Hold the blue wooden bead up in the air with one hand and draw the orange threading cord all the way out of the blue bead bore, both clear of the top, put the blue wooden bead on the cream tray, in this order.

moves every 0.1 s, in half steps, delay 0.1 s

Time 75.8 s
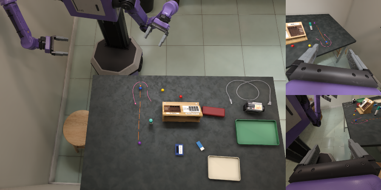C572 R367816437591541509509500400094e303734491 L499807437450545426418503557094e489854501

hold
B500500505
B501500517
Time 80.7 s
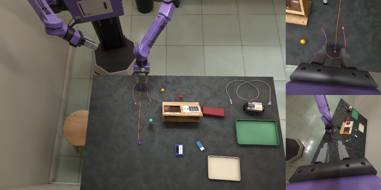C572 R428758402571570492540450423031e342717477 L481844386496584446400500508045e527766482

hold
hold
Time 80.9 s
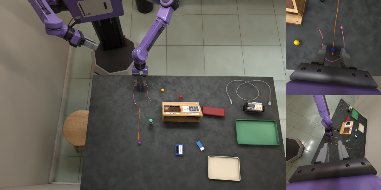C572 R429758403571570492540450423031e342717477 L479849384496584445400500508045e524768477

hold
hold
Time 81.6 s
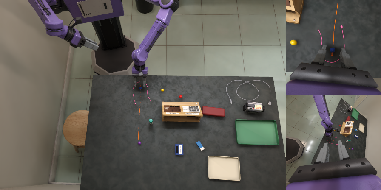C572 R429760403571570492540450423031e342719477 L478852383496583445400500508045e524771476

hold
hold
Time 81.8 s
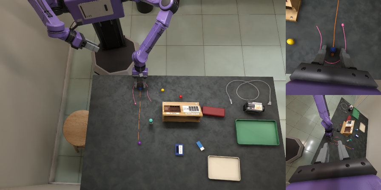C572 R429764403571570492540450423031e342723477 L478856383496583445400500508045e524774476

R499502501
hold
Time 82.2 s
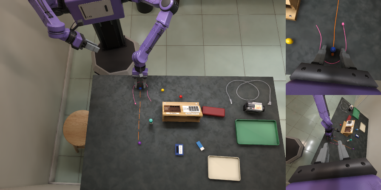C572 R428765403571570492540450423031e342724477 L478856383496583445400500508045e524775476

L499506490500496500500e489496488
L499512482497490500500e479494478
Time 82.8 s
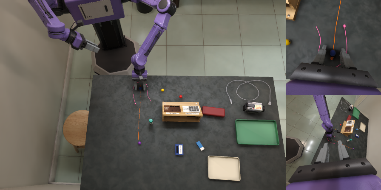C572 R428765403571570492540450423031e342724477 L478859380498583444400500503045e520774473

hold
L500500500500500500468
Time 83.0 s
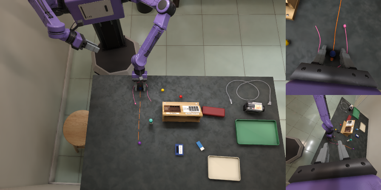C572 R429765403571570492540450423031e342724477 L478860380498583444400500503045e520774472

hold
hold
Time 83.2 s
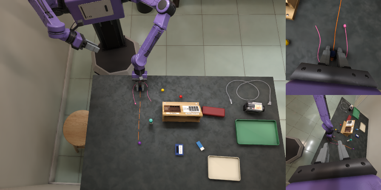C572 R428765403571570492540450423031e342724477 L478860380498583444400500503018e520774472

hold
L501498501
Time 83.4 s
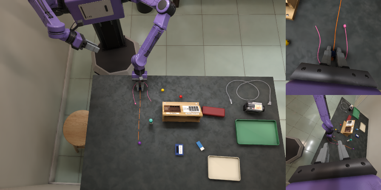C572 R428765403571570492540450423031e342724477 L478860380498583444400500503019e520774472

L500482500501496504492
L499462501503492509500
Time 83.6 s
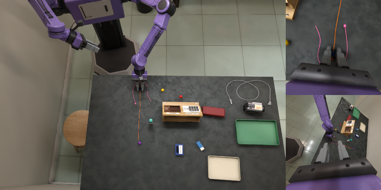C572 R428765403571570492540450423031e342724477 L478860380498583444400500503019e520774472

L496444501505486517500
L494438503509480527500
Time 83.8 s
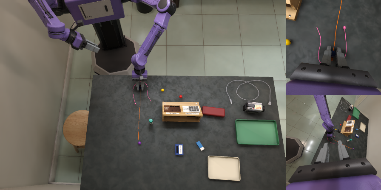C572 R429765403571570492540450423031e342724477 L478857380497583445400497501018e520774473

L494434503509474536500
L493434504511472540500
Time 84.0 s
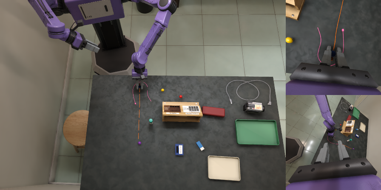C572 R428765403571569492540450423031e342724477 L477851380494584447401489494018e521772475

L491432503511470540500
L491430503511470540500
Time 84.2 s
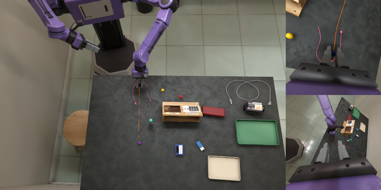C572 R428765403571570492540450423031e342724477 L477846380489585448403478486018e523772477

L490430504512470538500e511492520
L490430504511470540500e511492520
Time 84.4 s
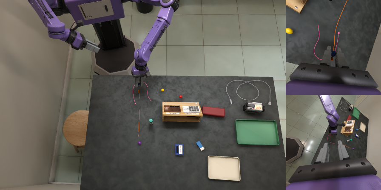C572 R429765403571570492540450423031e342724477 L476840381484585450408468477018e524772479

L489430503511472540500
L487430504511472540500
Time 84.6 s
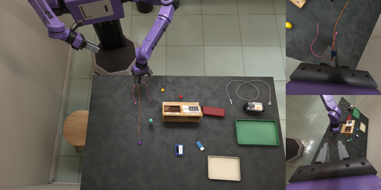C572 R428765403571570492540450423031e342724477 L475834381478584451415459468018e525772480

L489430503511472540500
L487430504512470538500e504484516
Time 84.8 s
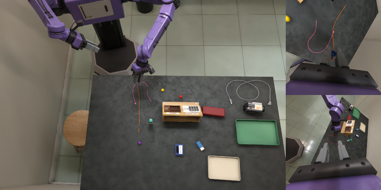C572 R428765403571570492540450423031e342724477 L474829381473583451423451460018e526771482

L487430504512470538500e503480517
L487430504512470538500e503482517
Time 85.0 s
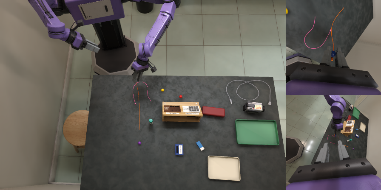C572 R429765403571570492540450423031e342724477 L473823381468581451432444452018e527771483

L487430504511470540500e507490519
R503498500 L489430503511470540500
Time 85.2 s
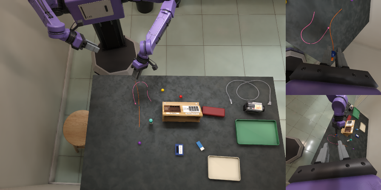C572 R428765403571570492540450423031e342724477 L472817382463579451443439444018e527769485

R516498496 L489430503511470540500
R530498491 L489430503511470540500
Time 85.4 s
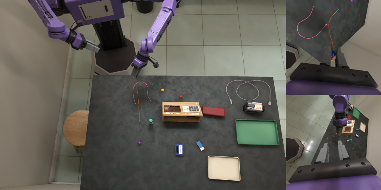C572 R429765403571570492540450423031e342724477 L471811382459576450456435438018e528768486

R547496482 L489428503511470540500
R558494474499498501500 L489428503511472540500
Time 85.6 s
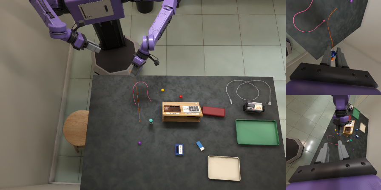C572 R431765402571570492540451423031e344725476 L470805382455573448469433433018e528768487

R567490466 L489428503511472540500
R570486457 L489430503509472538500
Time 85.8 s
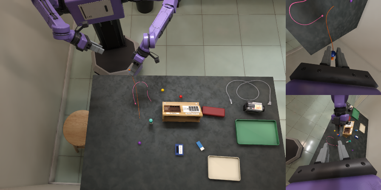C572 R436764400571570493541451423031e347725473 L469799383451569446482432429018e529768489

R567480452 L489428503509470538500
R563478447500500500500 L489428503511470540500
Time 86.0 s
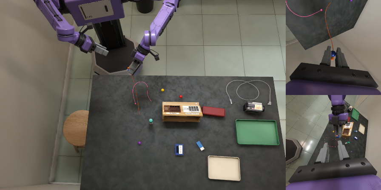C572 R442763396571570493541451423031e353727469 L469794383448565444496433426018e529768490

R560480453 L490426501511470540500
R560486461499500501500 L490428501511472540500
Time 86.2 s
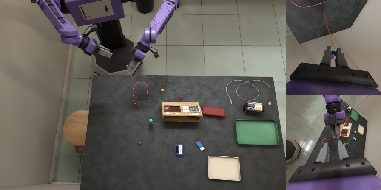C572 R447761392571571493542451423031e358730465 L468788383446561441510436424018e530767491

R557494476 L491432503511472537500
R553500488 L493438501509474533500
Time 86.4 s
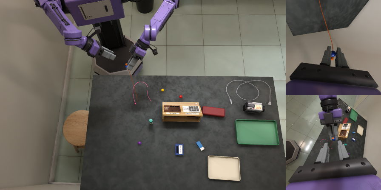C572 R452760389570571493542451424031e363733460 L467782383445556439523440424018e530766492

R542502498499500499500 L494448503508478528500
R534504501 L493458501505484523500
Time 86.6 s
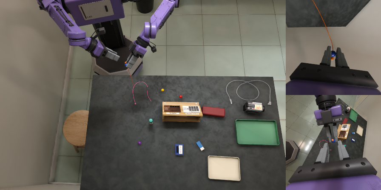C572 R457760388570571493542451424031e368736458 L466777383444553436535445424018e530766493

L496474501503490514500
hold
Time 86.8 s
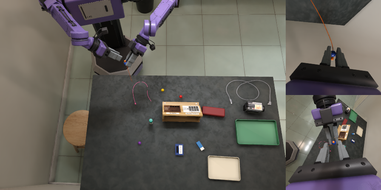C572 R459760388570571493542451424031e370737457 L466773383444550434542448425018e530765494

R503500500
hold
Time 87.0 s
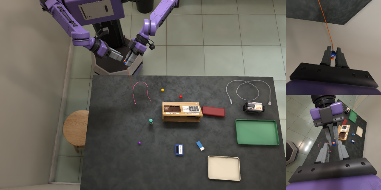C572 R460761388570571493542451424031e371738457 L466773383444549434543449426018e530765494

hold
hold
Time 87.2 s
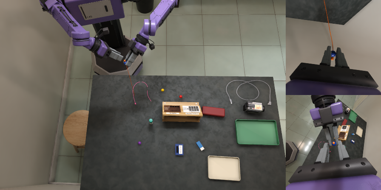C572 R460761388570571493542450424031e371738457 L466772383444549434543449426018e530765494

hold
hold
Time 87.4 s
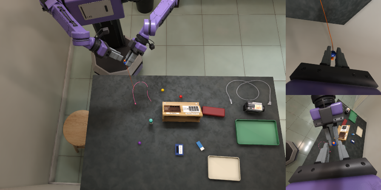C572 R460761388570571493542450424031e371738457 L466772383444549434543449426018e530765494

hold
hold
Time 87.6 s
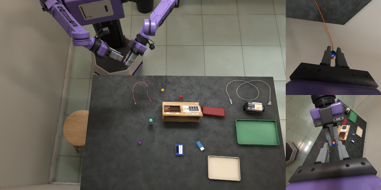C572 R460761388570571493542450424031e371738457 L466772383444549434543449426018e530765494

hold
hold
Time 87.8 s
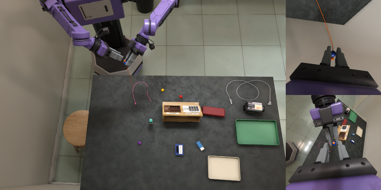C572 R460761388570571493542450424031e371738457 L466772383444549434543449426018e530765494

hold
hold
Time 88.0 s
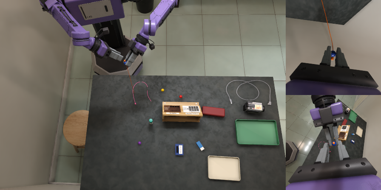C572 R460761388570571493542450424031e371738457 L466772383444549434543449426018e530765494

hold
hold
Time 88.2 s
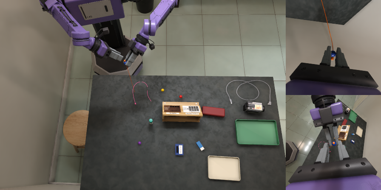C572 R460761388570571493542450424031e371738457 L466772383444549434543449426018e530765494

hold
hold
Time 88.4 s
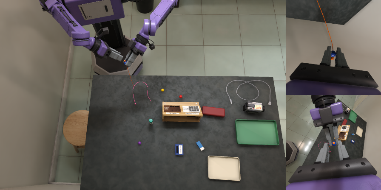C572 R460761388570571493542450424031e371738457 L466772383444549434543449426018e530765494

hold
hold
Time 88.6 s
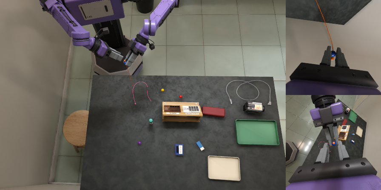C572 R460761388570571493542450424031e371738457 L466772383444549434543449426018e530765494

hold
hold
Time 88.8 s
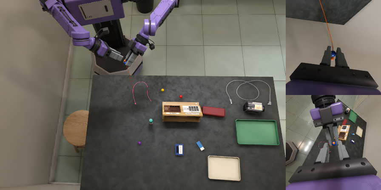C572 R460761388570571493542450424031e371738457 L466772383444549434543449426018e530765494

hold
hold
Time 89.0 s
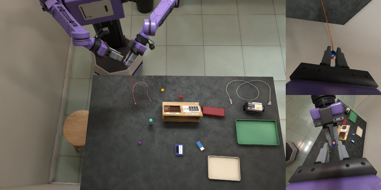C572 R460761388570571493542450424031e371738457 L466772383444549434543449426018e530765494

hold
hold
